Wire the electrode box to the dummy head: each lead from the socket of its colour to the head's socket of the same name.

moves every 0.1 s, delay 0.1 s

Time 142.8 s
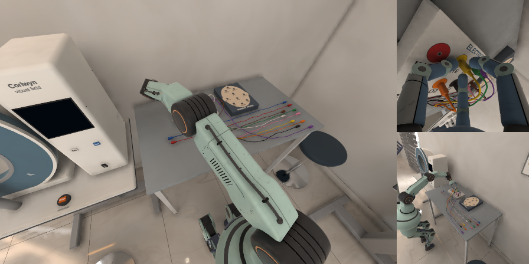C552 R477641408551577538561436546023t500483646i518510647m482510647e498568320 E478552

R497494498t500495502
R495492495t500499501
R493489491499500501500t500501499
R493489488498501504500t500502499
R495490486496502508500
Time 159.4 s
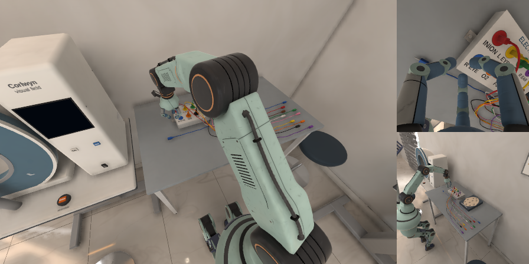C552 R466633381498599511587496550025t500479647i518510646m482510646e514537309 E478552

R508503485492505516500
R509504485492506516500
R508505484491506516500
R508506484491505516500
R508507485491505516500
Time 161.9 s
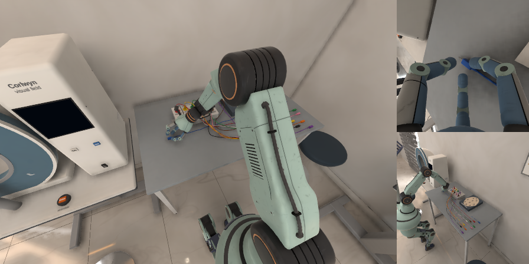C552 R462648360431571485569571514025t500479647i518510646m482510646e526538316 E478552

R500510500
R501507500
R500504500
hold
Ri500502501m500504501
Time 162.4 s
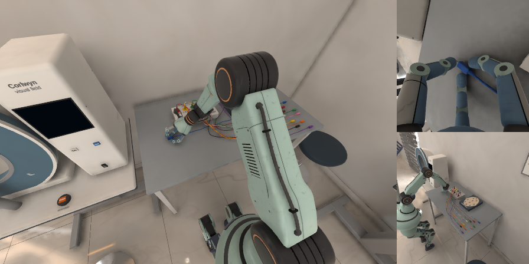C552 R461652360430570486569571514023t500479647i517508646m483507646e525541318 E478552

Ri500503502
Rt500506499i497501501m504502501
Rt500506500i496500501m504501501
Rt500505500i496500501m504500501
Rt500505500i496500500m504500500
Rt500505500i495499501m504500501
Rt500505500i499502500m500502500
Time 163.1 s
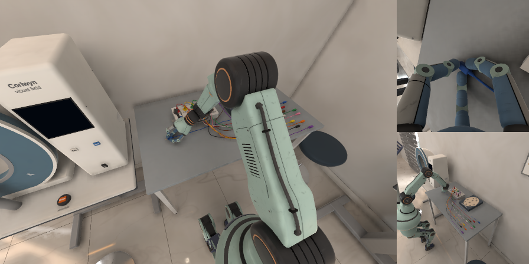C552 R461652360430570486569571514014t500485647i514506646m486506646e525541318 E478552

Rt500505500i500502500
Rt500505500
Rt500502498i495499498m505500498
Rt500504497i491496496m509497497
hold
R500497500t500505497i491497496
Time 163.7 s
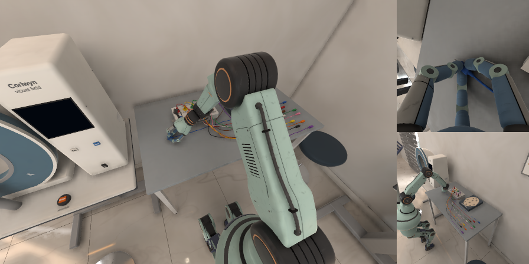C552 R461652360430570486569571514007t500491646i512505646m488505646e525541318 E478552

R501492500t500506497i490497496m509497496
R501488500i489496495m511496495
R501486500t500505498i488495494m513495494
R502484501i486494493m514495493
R503485501t500505497i485494492m515495492
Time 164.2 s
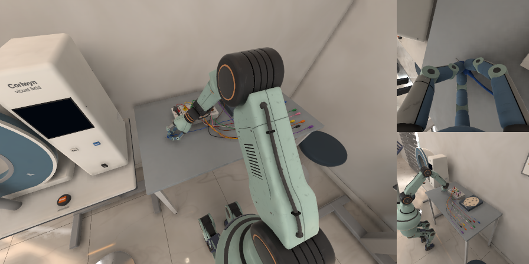C552 R462647360431570486569571514004t500494645i511505646m488504646e526538316 E478552

R502488501t500506496i484494491m516494491
R502491501t500507496i483493490m517494490
R501495500i482493489m518493489
Rt500507496i481492488m519493488
R500500500t500508496i480492488m520492488
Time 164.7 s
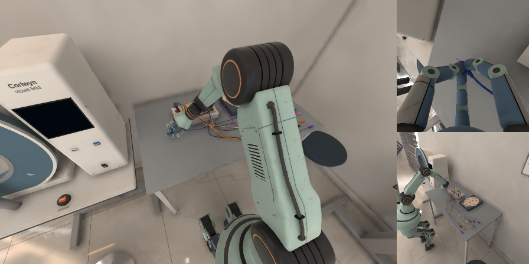C552 R463642360431570486569571514003t500495644i511504646m488504646e527535313 E478552

hold
R500499500
R500495501501500498500i479492487m521493487
R500490502502499496500
R499488502503499493500i479493487
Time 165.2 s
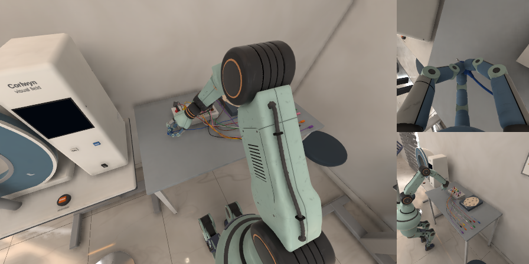C552 R463641361432572486570569515003t500496644i511504646m488504646e528534313 E478552

R499489502503499491500
R500488505505498488500
R500487507506498485500
R500487508507498484500
R500488509507498484500
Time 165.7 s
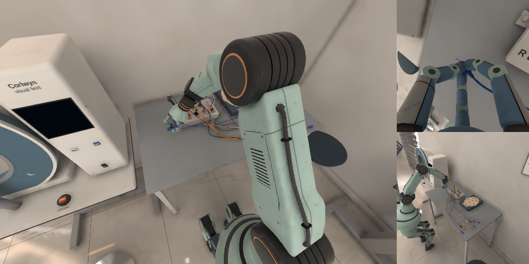C552 R463635363449586491583551523003t500496644i511504646m488504646e526529307 E478552

R500489511507498483500
R500489512507498483500t500506497i478493487m522494487
R501491512507497483500
R501492512507497484500
R501494513507498483500
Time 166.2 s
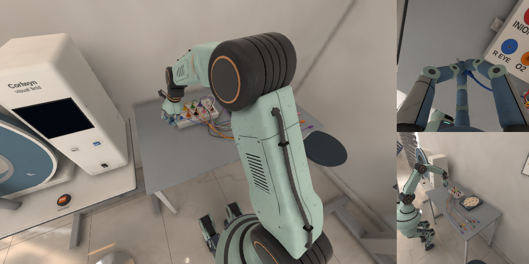C552 R465629370478598502593520532003t500496644i511505646m489504646e521528304 E478552

R502495513507498483500
R502496514507498483500
R502497514507498483500
R502499514507498483500
R502500513507497483500
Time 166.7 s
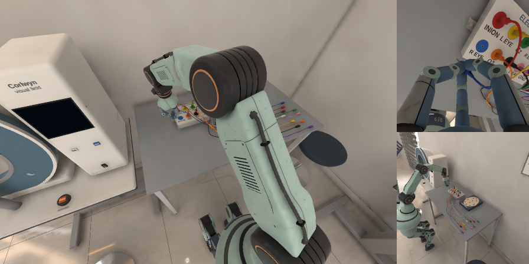C552 R467627378509599514592486536003t500496644i511505646m489504646e513534305 E478552

R502502513507497483500
R502503513507498484500t500505497i478494487m522495487
R502505512507498485500
R503506511507498485500
R503507508506498487500m523495486
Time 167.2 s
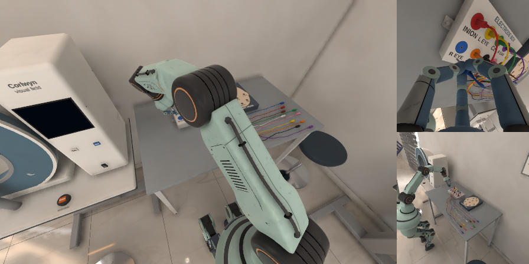C552 R469628384534590526583458537003t500496644i511505646m489505646e504543308 E478552

R502508506505498489500
R502510505504499490500t500504498
R502511505503499493500
R502511504502499496500
R503509503
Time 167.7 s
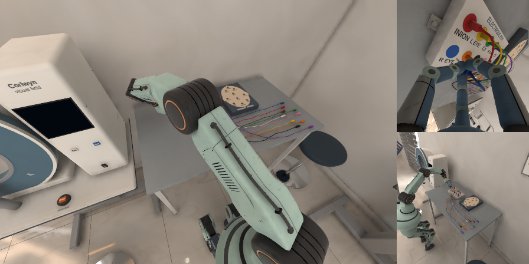C552 R470632388550579535572440534003t500495644i511505646m489505646e498551310 E478552

R502505501
R501502500
hold
Rt500503499i477495487
hold
R500503500499500500500
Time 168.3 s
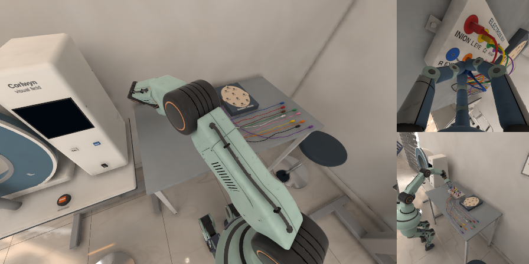C552 R471635389551578536571439534003t500495645i511505646m489505646e497553310 E478552

R500506500499500499500t500503498m524495485
R500506500499500499500i477494486
R500505500
R500504500
R500504500
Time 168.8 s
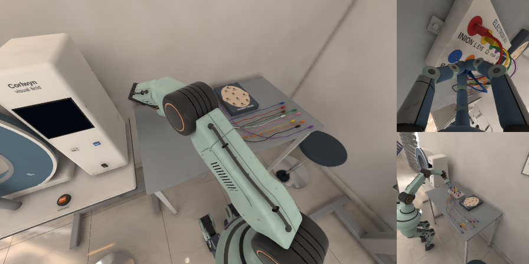C552 R471637389551578535571438535003t500495644i511505646m489505646e497555311 E478552

R500504500t500502499
R500504500
R500503500
hold
hold
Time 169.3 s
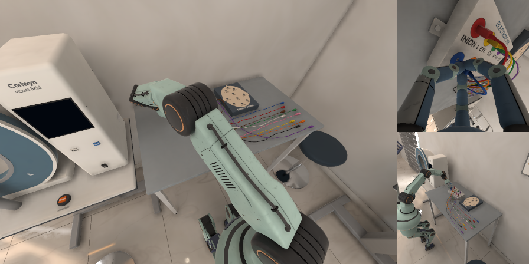C552 R471639389551578535571438535003t500495644i511505646m489505646e496555312 E478552

R500503500
R500505500
R500506500i476495486
R500507500
R500507500
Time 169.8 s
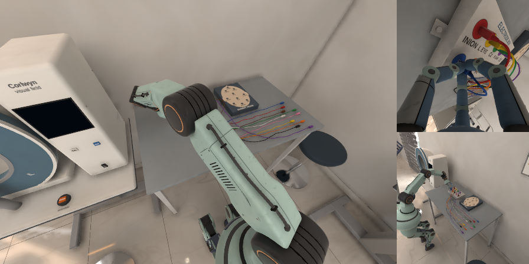C552 R471640389551578535571438535003t500495644i511505646m489505646e496556312 E478552

R500508501
R501507501
hold
R501504500
hold
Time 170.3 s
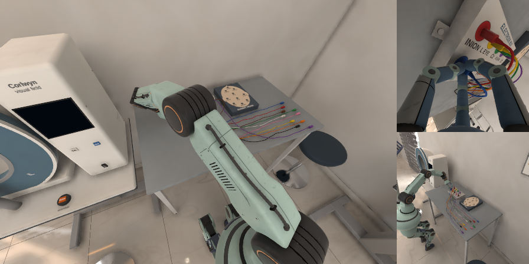C552 R471642389551578535570438535003t500496644i510506646m489506646e496557312 E478552

hold
R500504501i476494485
R500505500
R501506500
hold
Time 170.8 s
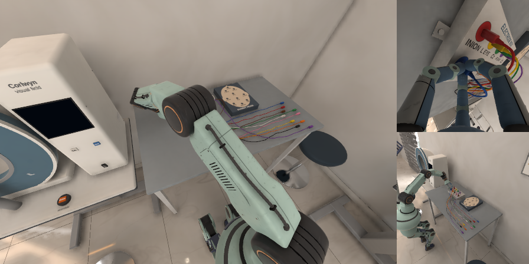C552 R471642389551578535571438535003t500496644i511506646m489506645e496557312 E478552

hold
R501501501
R501498501
R500498500
R500498500
